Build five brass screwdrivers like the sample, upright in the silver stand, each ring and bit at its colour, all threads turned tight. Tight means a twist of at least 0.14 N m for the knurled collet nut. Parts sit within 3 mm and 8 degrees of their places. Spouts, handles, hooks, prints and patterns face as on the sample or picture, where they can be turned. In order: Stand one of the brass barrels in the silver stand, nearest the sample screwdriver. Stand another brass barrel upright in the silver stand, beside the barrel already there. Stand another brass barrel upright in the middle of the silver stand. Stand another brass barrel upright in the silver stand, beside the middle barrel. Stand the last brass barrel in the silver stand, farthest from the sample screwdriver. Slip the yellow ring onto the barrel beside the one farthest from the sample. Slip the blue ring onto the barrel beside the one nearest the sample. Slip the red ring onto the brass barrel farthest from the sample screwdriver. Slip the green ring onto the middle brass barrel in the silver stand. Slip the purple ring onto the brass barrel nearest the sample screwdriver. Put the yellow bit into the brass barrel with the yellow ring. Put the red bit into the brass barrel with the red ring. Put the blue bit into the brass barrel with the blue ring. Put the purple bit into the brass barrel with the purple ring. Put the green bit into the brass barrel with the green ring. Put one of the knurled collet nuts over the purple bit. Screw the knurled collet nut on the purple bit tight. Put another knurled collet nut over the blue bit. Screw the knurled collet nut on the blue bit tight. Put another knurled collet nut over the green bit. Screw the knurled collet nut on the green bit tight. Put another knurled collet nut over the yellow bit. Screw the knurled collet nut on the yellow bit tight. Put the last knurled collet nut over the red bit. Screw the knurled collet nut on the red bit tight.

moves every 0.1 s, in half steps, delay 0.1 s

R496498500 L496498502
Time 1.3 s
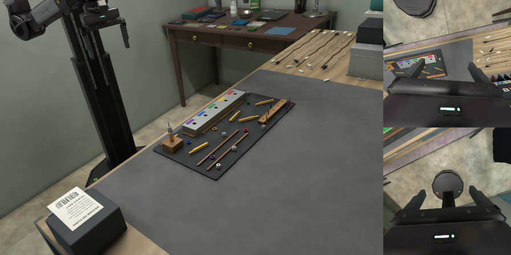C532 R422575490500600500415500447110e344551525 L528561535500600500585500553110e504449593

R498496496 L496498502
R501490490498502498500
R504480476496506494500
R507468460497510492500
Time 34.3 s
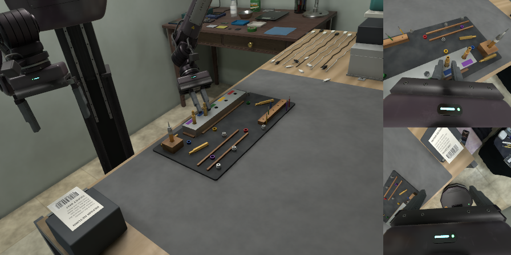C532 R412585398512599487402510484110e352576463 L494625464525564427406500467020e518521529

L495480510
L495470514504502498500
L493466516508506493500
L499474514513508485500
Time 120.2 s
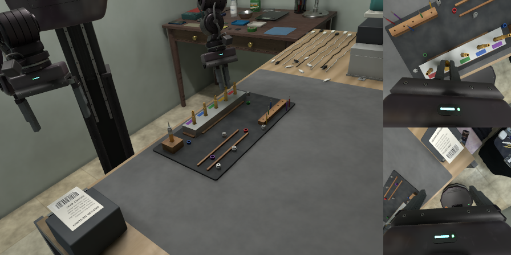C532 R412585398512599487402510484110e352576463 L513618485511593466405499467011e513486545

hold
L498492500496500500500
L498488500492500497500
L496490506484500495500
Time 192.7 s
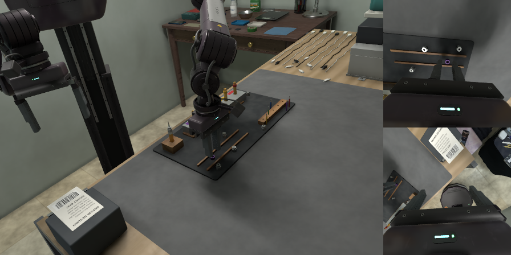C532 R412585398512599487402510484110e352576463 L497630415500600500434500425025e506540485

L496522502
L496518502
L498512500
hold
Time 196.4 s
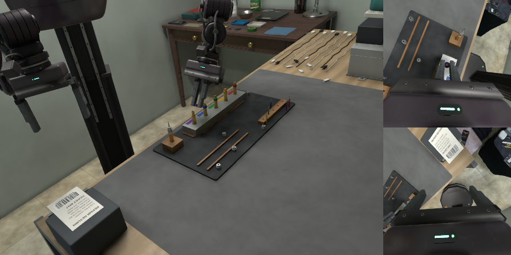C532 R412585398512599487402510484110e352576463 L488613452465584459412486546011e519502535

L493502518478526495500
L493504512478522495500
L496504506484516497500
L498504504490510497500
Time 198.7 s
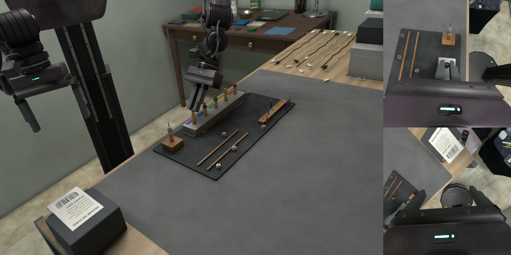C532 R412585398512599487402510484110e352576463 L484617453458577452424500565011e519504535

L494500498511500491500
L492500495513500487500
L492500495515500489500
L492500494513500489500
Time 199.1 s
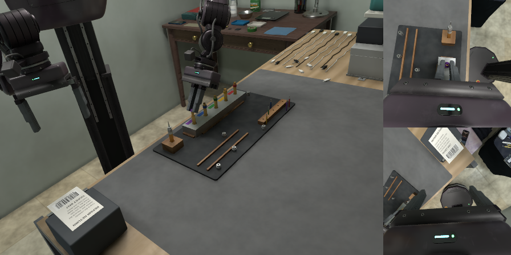C532 R412585398512599487402510484110e352576463 L484617452464584459424500565011e519505534

L490500493513500489500
L491500491515500487500
L489500491519500483500
L489502491521500481500
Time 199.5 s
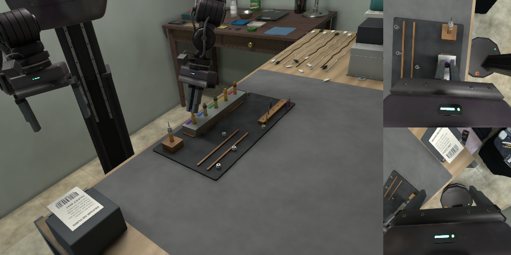C532 R412585399512599487402509484110e352576463 L484618452474592471424500565011e519509532

L489502491523500479500
L489502491523500479500
L491502491523500481500
L490502493519500483500e492544437
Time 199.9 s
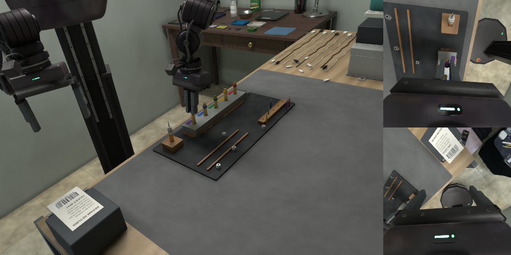C532 R412585398512599487402510484110e352576463 L484618452491599490424500565011e519521523

L492502494515500485500
L496502498
L498504500
L500506504
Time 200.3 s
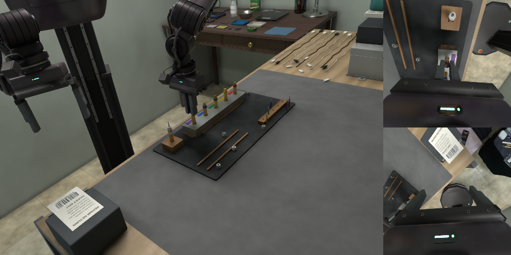C532 R412585398512599487402510484110e352576463 L484619452500600501425500566011e518528512

L500506504
L500506504
L500508504
hold
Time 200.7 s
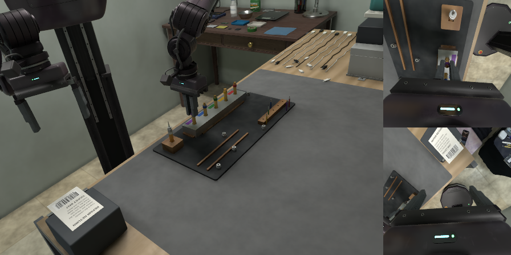C532 R412585398512599487402510484110e352576463 L484620452500600500425500566011e518528514

L498502502
hold
L498498502
hold
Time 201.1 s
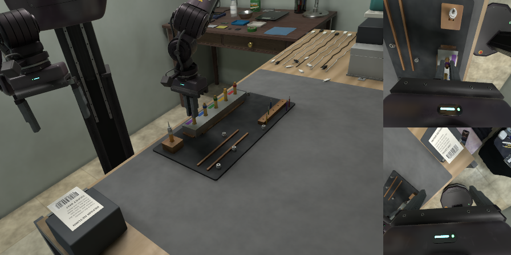C532 R412585398512599487402510484110e352576463 L484621452500600500424500566011e518528514

L498498502500500498510
hold
hold
hold
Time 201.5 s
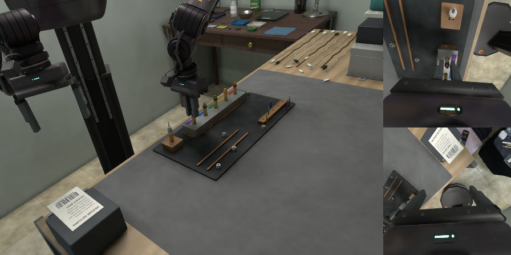C532 R412585398512599487402510484110e352576463 L484621453500600500424500566021e518528514

L498494500
L498484500
L500472502
L506456502
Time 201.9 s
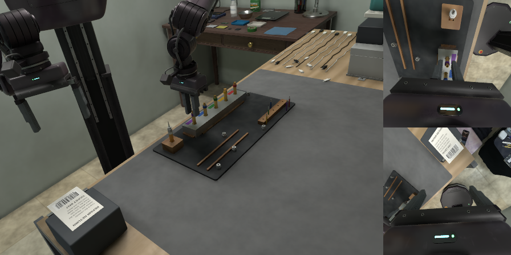C532 R412585398512599487402510484110e352576463 L484619452500600500424500565021e518527514

L522456501500500500495
L548472499
L574490499
L590506498
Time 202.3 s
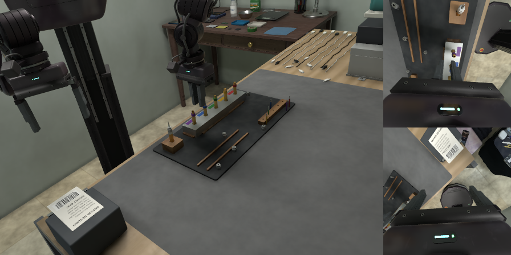C532 R412585398512599487402510484110e352576463 L492612452500600500424500566016e519523516

L598516498
L598520498500500500500
L598522500
L596522500
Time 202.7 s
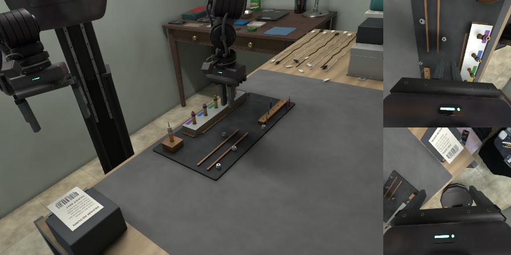C532 R412585398512599487402510484110e352576463 L515616452500600500424500565016e520519520

L594524498
L590524498
L574522499
L548516501
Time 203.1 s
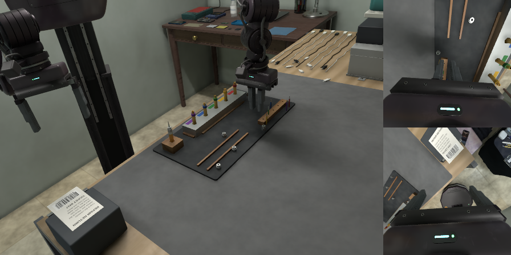C532 R412585398512599487402510484110e352576463 L536621451500600500424500565016e520521517

L524510502
L508502503
hold
hold
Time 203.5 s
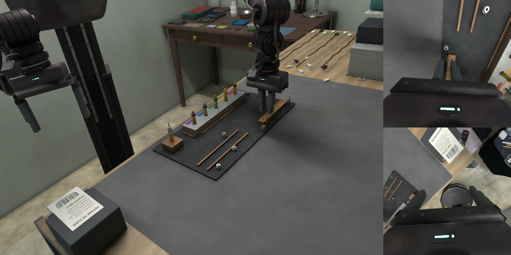C532 R412585398512599487402510484110e352576463 L541624451500600500424500566016e519523515

hold
hold
L498504500
L498510500
L498518502
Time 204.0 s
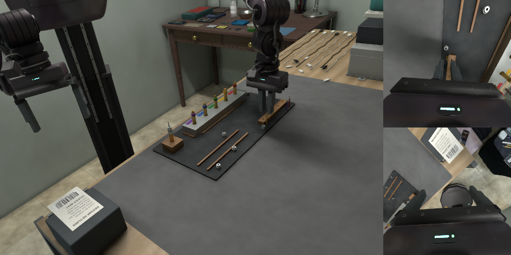C532 R412585398512599487402510484110e352576463 L541624451500600500424500565016e519523515

L498522504
L498518504
L498512502
L498506500
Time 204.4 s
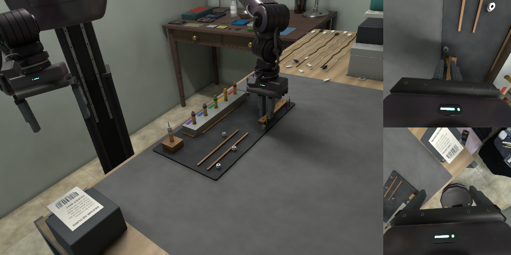C532 R412585398512599487402510484110e352576463 L541629451500600500424500565016e519525513

hold
hold
L498496502500500500484
hold
hold
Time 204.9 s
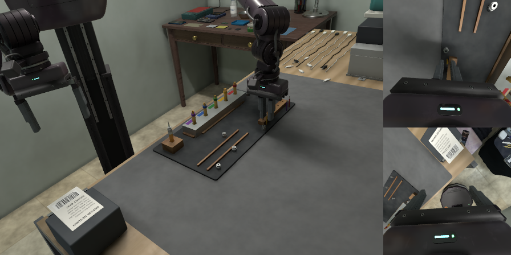C532 R412585398512599487402510484110e352576463 L541630451500600500424500566016e518526513

hold
hold
hold
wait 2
L496488502
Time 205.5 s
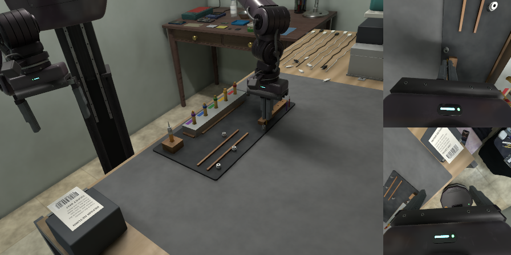C532 R412585398512599487402510484110e352576463 L541630451500600500424500565002e518526513

L496476504
L494462508
L485450515
L472448534
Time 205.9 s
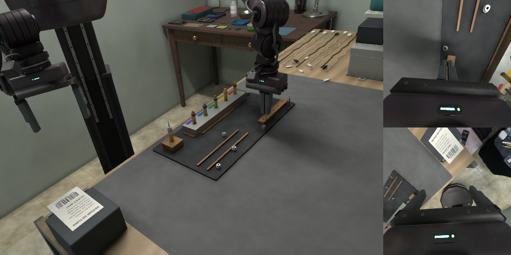C532 R412585398512599487402510484110e352576463 L540624452500600500424500565002e519523515

L457452551
L444460565
L437466572
L435470576
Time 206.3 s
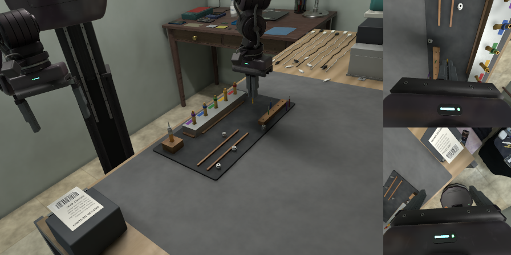C532 R412585398512599487402510484110e352576463 L531614464501600500424500566002e520512527

L435472574
L437476572
L444482567
L459490549
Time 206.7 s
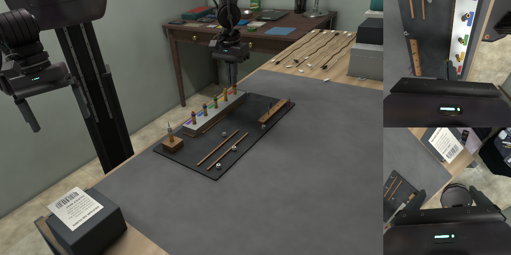C532 R412585398512599487402510484110e352576463 L517609480500600500424500565002e517496539

L474494528
L487498513
L496498504
hold
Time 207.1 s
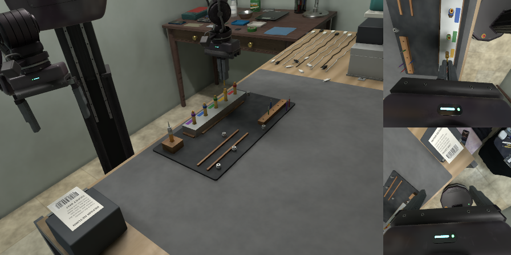C532 R412585398512599487402510484110e352576463 L512608485500600500424500565002e515490542

hold
hold
L498498502
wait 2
L498500502
L498502502
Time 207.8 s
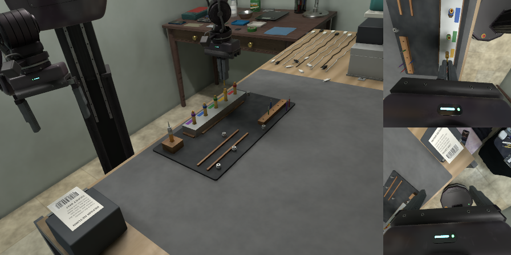C532 R412585398512599487402510484110e352576463 L513608485500600500424500565002e515490542

L498504502
L496506504
L498506504
L498508502
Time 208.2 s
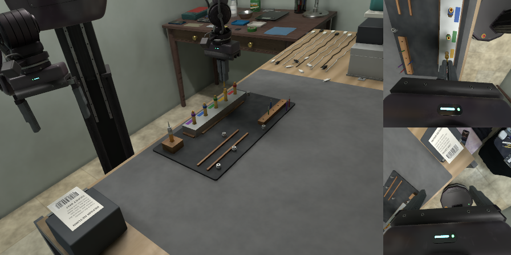C532 R412585398512599487402510484110e352576463 L512609486500600500424500566002e515490542

L498510502
L498510502
L498508500
L496508500
